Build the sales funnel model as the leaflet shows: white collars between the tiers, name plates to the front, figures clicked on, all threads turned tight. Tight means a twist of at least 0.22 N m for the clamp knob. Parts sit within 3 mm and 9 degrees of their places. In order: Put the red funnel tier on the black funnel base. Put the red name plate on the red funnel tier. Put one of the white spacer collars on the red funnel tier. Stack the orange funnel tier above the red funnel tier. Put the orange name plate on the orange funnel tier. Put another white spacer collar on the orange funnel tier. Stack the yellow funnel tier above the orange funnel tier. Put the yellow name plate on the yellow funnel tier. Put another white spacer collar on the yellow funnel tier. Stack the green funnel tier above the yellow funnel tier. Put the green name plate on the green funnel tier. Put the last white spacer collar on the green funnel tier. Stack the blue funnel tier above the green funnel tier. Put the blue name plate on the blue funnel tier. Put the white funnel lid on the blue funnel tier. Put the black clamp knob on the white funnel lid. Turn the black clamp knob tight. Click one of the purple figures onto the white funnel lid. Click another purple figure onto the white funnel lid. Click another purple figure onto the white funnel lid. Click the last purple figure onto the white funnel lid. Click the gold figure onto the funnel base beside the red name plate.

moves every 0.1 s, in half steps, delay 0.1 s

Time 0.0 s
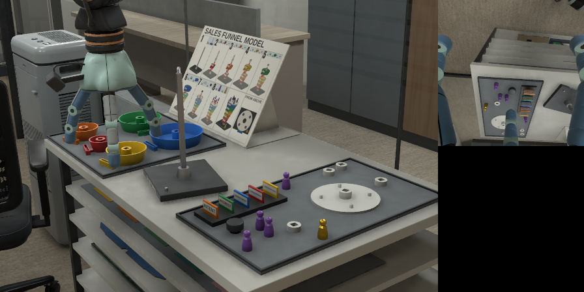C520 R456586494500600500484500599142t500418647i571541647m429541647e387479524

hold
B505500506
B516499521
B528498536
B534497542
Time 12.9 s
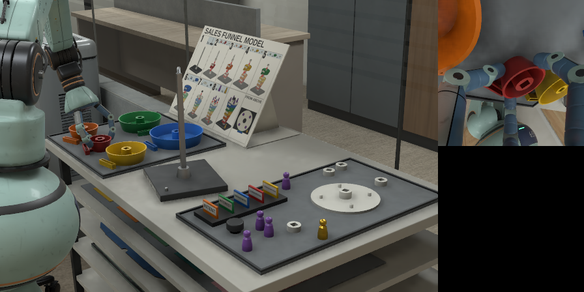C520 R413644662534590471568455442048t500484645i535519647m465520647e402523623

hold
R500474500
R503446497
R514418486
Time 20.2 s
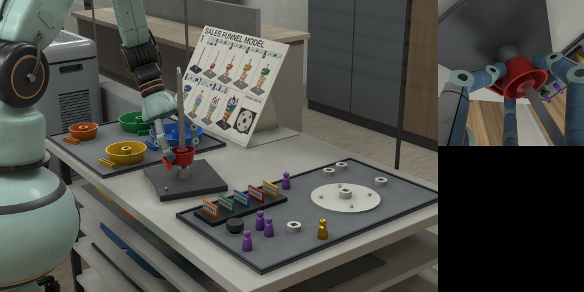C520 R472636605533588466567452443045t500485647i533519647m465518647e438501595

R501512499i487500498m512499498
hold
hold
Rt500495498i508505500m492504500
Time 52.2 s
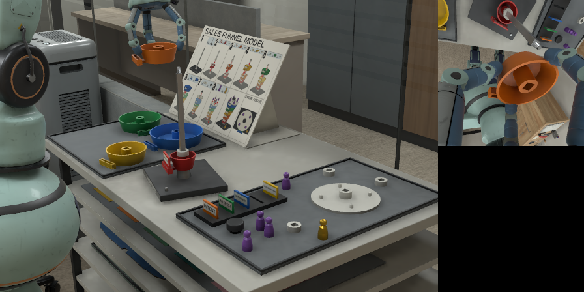C520 R465571607511595472532470410068t500479647i546526647m455526647e418476556

R501500499
hold
R506500500
R525502505
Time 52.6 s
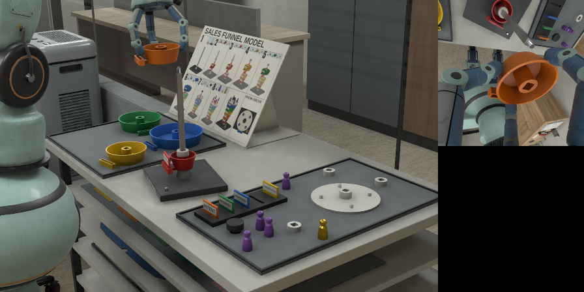C520 R465571606511595471532469411068t500479647i546526647m455526647e418476556

R545506508499500501500
R542516508
R531526505
R514528503
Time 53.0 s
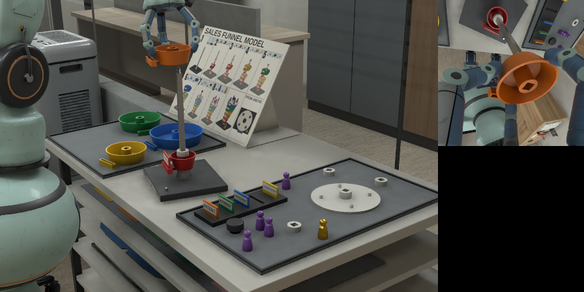C520 R473574608510595470532469411068t500479647i546526647m455526647e422478562

R503526500
R500522500
R500516500
R500512500
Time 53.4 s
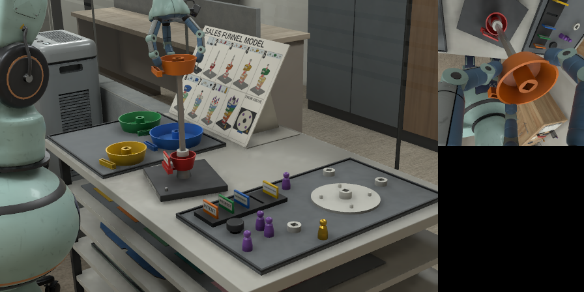C520 R474579608511595470532469411068t500479647i546526647m455526647e424479563

R500510500
R500506500
hold
hold
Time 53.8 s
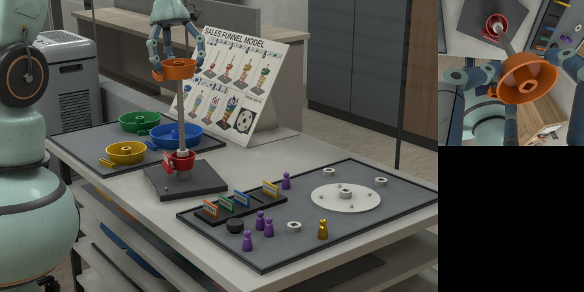C520 R474581608511595471532469411068t500480647i546526647m455526647e424479564

R500526500
R500554500
R500576500
R500586500
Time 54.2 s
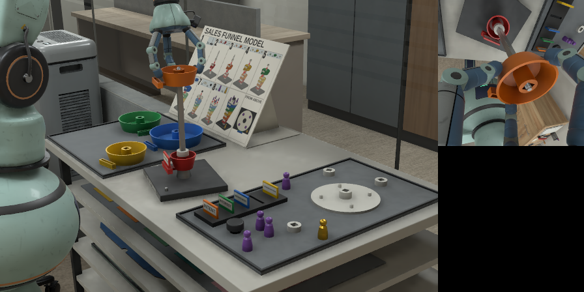C520 R474588608511595470532469411068t500479647i546526647m455526647e427481568

R500592500
R500594500
R500592500
R500588500
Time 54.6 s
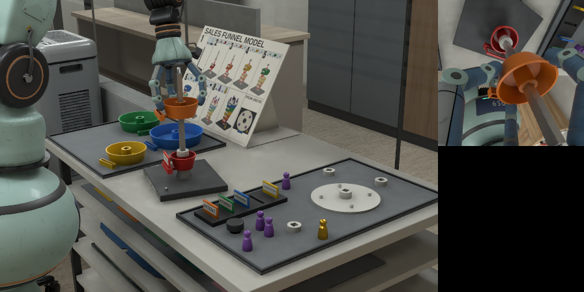C520 R474609608510595470532468411068t500479647i546526647m455526647e435488578

R500572500
R500554500503500500500
R499536499
R499524499
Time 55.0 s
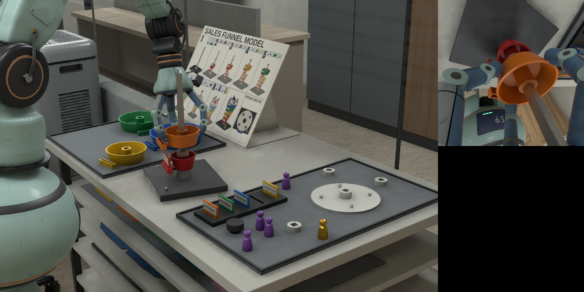C520 R474623608510595471532469410068t500479647i546526647m455526647e439493584

R500510500
hold
hold
Rt500491500i508505500m492505500
Rt500494498i511507499m489507499
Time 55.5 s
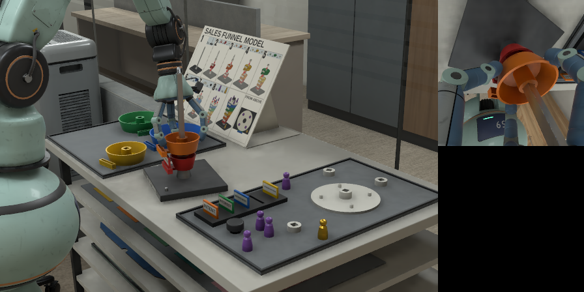C520 R474625608510595471532469410068t500480647i546526647m455526647e440494584

Rt500494498i511507499m489507499
R500502500t500492500i510506499m490506499
Rt500494501i506503500m494503500
hold
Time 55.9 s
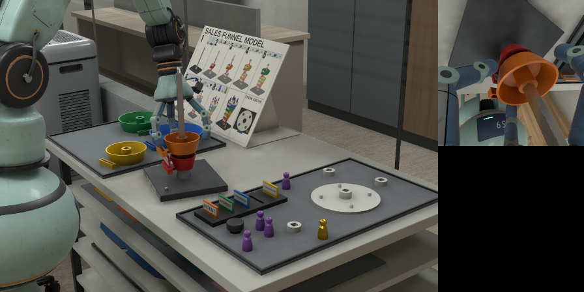C520 R474625608510595471532469410093t500470645i558534646m443534646e440494585

Rt500499501
hold
hold
R496480513t500489500i489493500m511493500
R489460531
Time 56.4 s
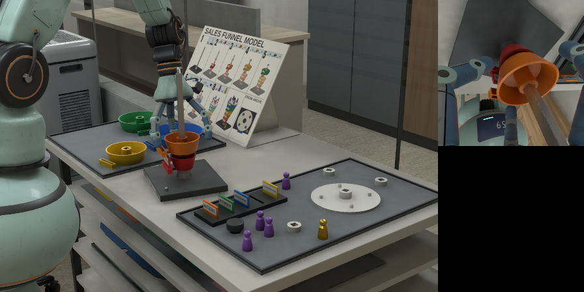C520 R474624609510595471532469410097t500466647i559534646m442534646e439494584

R478452560t500491500i489494500m511493500
R467450577500496500500i489494500m511494500
R451440550500482506500i489494500m511494500
R436430505502470513500i489494500m510494500
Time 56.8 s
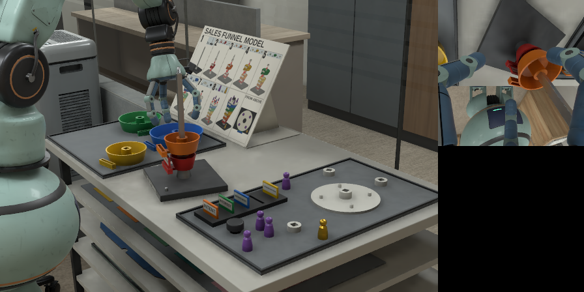C520 R467612621511595472538470412080t500457647i544525646m456525646e432490584

R432426458503460514500t500509498i490494499m510494499
R436430425503452517500t500500499i497498500m503498500
R450438406503448517500t500499500i499499500
R465448393503446517500t500495501m499501501
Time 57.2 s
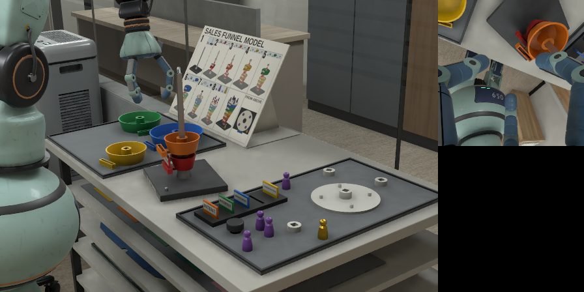C520 R453597608509597478568478430068t500459646i537521646m463521646e420478563

R488464384503446517500
R508480375504446516500
R523494374503448514500
R533504378503448511500
